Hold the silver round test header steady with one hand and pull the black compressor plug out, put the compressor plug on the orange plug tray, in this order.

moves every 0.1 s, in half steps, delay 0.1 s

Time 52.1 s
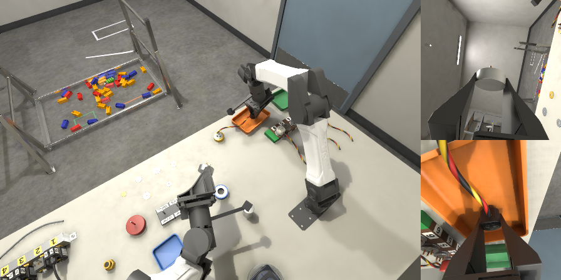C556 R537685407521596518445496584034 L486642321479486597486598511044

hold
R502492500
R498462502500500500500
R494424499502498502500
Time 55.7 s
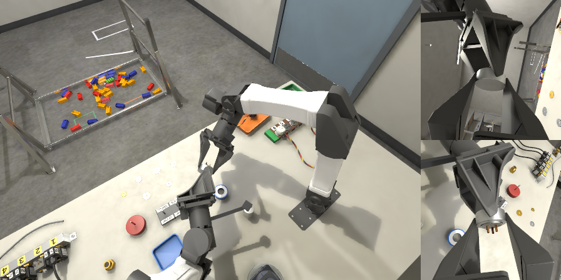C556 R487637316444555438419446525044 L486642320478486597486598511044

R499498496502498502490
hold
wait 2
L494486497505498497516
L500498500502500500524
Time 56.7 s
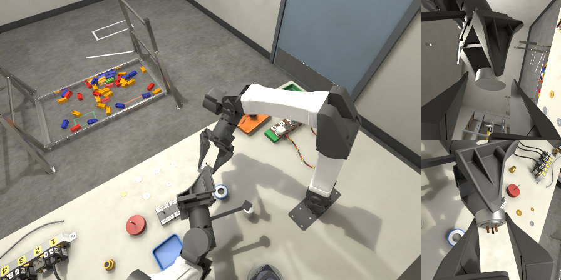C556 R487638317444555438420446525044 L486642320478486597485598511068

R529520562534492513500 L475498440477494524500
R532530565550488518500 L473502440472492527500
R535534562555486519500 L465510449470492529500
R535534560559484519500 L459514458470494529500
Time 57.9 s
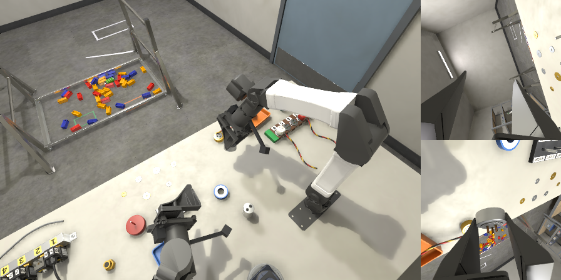C556 R507660351443582498436454439044 L470644303470516594451582471074

R537552564561486491500
R534564559555488490500 L500496500500500500500
R524570543540492493500
R509566526523496498500 L498494502500500500500
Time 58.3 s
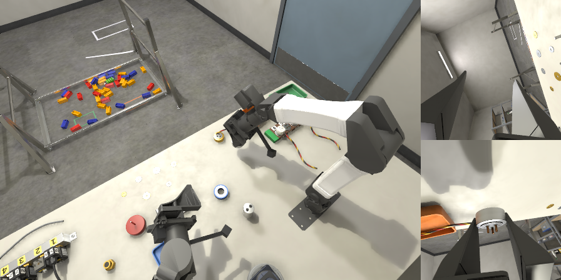C556 R515672362448581525441486420044 L470644303470516594451582470074

R499554516
R496544511
R496530509 L500496500
R499518506
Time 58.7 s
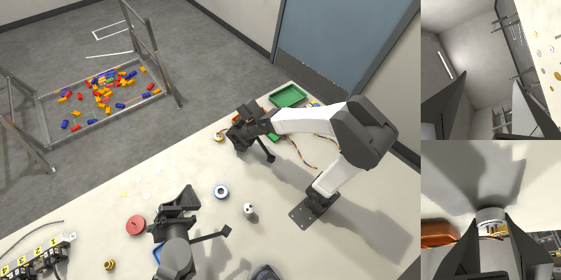C556 R516684365448580531443494418044 L470644303470516594451582470074

R504518499
hold
hold
R509518496497502495520
hold
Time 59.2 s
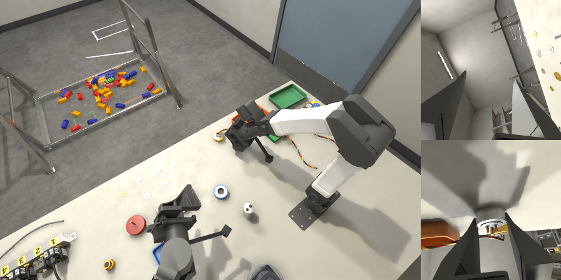C556 R515684367446578533443495418044 L470644303470516594451582470074

hold
hold
R507498495498500498500
R507474495
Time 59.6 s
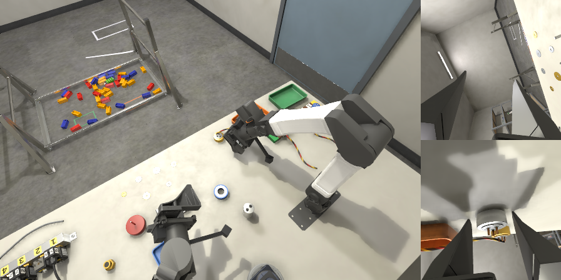C556 R515685367447578533442495419064 L470644303470516594451582470074

R505442497
R501412506
R500402510
R499412506
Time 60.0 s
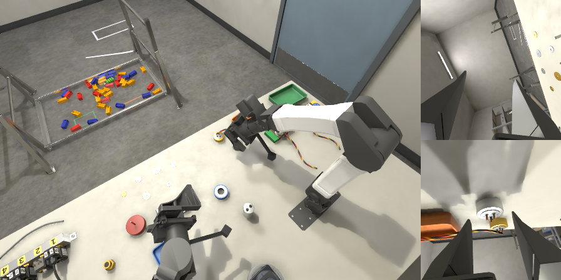C556 R516676366448580531442495419064 L470644303470516594451582470074

R502428502
R504442501
R504458501
R502476500
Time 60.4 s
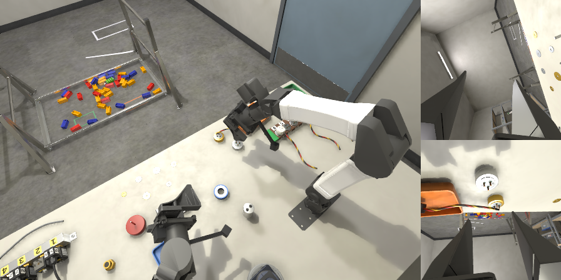C556 R516662366448579532442495419064 L470644303470516594451582470074

hold
hold
hold
hold
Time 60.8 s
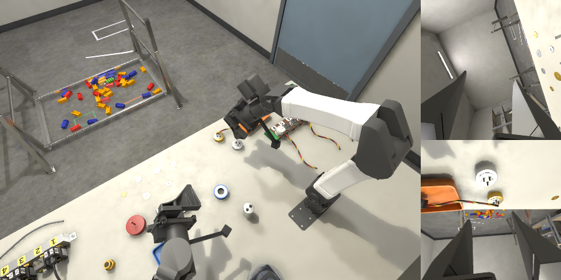C556 R516660366448579532442495419064 L470644303470516594451582470074

hold
hold
hold
hold
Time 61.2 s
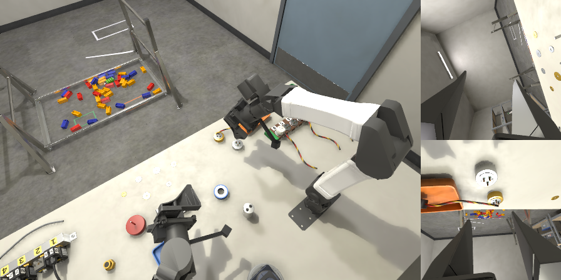C556 R516660366448579532442495419064 L470644303470516594451582470074

hold
hold
hold
hold
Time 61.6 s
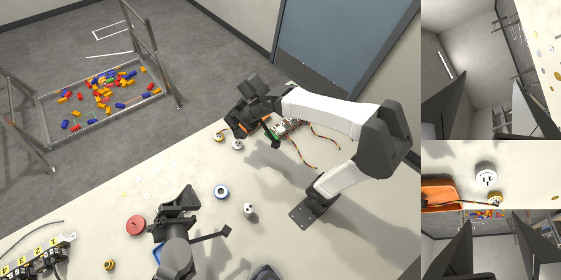C556 R516660366448579532442495419064 L470644303470516594451582470074

done
